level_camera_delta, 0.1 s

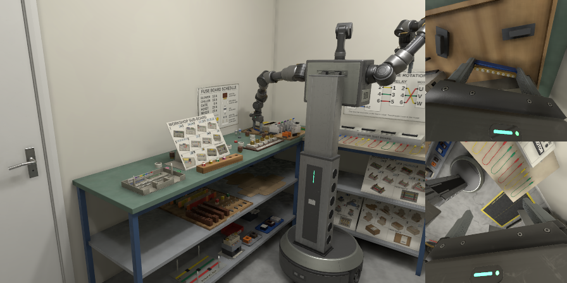R 1226 104 2129, 0 100 0, 94 0 33, 110. L 384 610 2745, 0 100 0, -45 0 89, 89. Base. Camera 635, 0 25 97, 100 1 0

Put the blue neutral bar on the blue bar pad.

R500500500 L500496500500500500490 B500500500
